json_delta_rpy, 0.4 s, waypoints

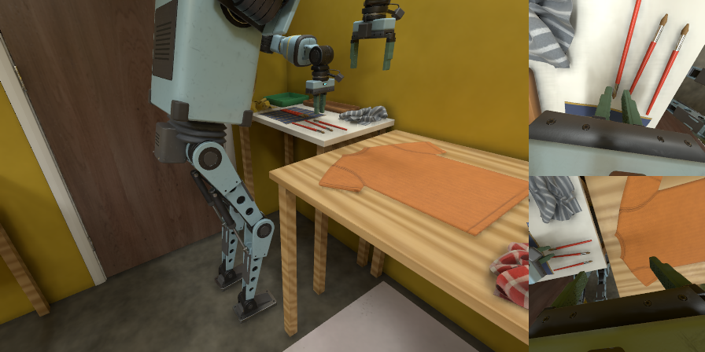R 376 -320 1038, 0 0 -100, 0 -100 0, 110. L 407 -70 852, -1 0 -100, -100 1 1, 18. Base. Camera -375 -917 1127, 46 77 -44, 84 -53 -6

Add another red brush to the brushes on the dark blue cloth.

{"right": {"position": {"x": -0.1, "y": 0.0, "z": 0.0}}, "left": {"position": {"x": -1.7, "y": -58.2, "z": -13.1}, "rotation": {"roll": -0.2, "pitch": -0.2, "yaw": 0.0}}, "base": {"forward": -0.1, "left": 0.2, "turn_left": 0.0}}
